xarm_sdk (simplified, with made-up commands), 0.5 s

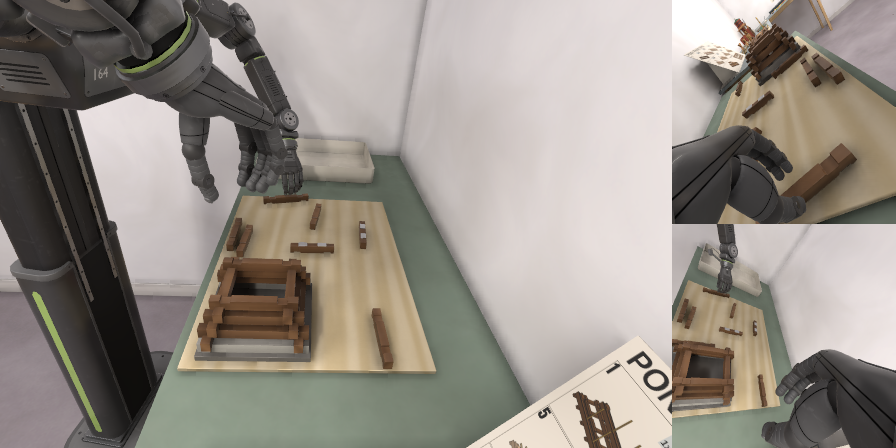R 424 -310 398, 0 0 -100, 50 86 0, 28, tips 12 19 105, 17 60 106, 3 60 105, -11 60 103, -23 62 91. L 311 376 52, 0 0 -100, -42 91 0, 26, tips 13 -20 105, 17 -59 106, 4 -59 106, -11 -59 102, -23 -61 91. Base. Camera 557 -619 556, -7 85 -52, 99 13 8
right.set_servo_cartesian([424.4, -309.8, 397.7, 180.0, -0.1, 149.8])
right.set_gripper_position(300)
right.move_thumb(12.4, 18.7, 104.7)
right.move_index(17.4, 59.8, 105.5)
right.move_middle(3.4, 59.7, 105.4)
right.move_ring(-10.5, 60.0, 102.6)
right.move_little(-23.1, 61.6, 91.5)
left.set_servo_cartesian([311.3, 375.8, 52.5, 179.9, 0.1, -155.4])
left.set_gripper_position(279)
left.move_thumb(12.7, -19.9, 104.8)
left.move_index(17.2, -59.1, 105.8)
left.move_middle(3.7, -58.8, 105.6)
left.move_ring(-11.0, -59.1, 102.3)
left.move_little(-23.2, -60.7, 91.4)
base.move(0.0, 0.0, 0.0)

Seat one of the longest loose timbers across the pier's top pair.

right.set_servo_cartesian([424.5, -309.7, 397.9, 179.9, -0.1, 149.8])
right.set_gripper_position(299)
right.move_thumb(12.6, 18.2, 104.7)
right.move_middle(3.5, 59.7, 105.4)
right.move_ring(-10.5, 60.6, 102.6)
right.move_little(-23.0, 61.8, 91.5)
left.set_servo_cartesian([312.0, 373.5, 29.1, 179.9, 0.1, -155.5])
left.set_gripper_position(108)
left.move_thumb(12.7, -28.6, 104.4)
left.move_index(17.2, -48.2, 105.5)
left.move_middle(3.8, -50.2, 105.2)
left.move_ring(-10.5, -51.9, 102.3)
left.move_little(-23.3, -53.5, 91.4)
base.move(-0.1, -0.1, 0.0)
